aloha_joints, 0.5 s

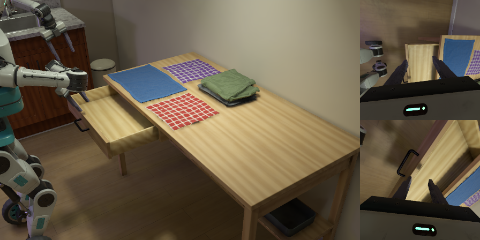R joints 79 27 -100 123 49 -87 -18, 415 -66 840, 41 0 -91, 81 46 37, 58. L joints 132 48 -119 120 -79 74 -15, 441 206 1027, 27 0 -96, 95 16 26, 85. Torso joints 351. Base. Camera -32 -1769 1771, 44 73 -53, 85 -53 -2
[2.308, 0.846, -2.082, 2.097, -1.377, 1.296, -0.263, 0.66, 1.376, 0.468, -1.742, 2.143, 0.860, -1.516, -0.308, 0.45, 0.351, 0.000, 0.000, 0.000]

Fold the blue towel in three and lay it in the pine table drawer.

[2.238, 0.733, -2.105, 2.090, -1.479, 1.181, 0.197, 0.61, 1.491, 0.412, -1.717, 1.826, 1.036, -1.368, -0.872, 0.47, 0.350, 0.000, 0.000, 0.000]
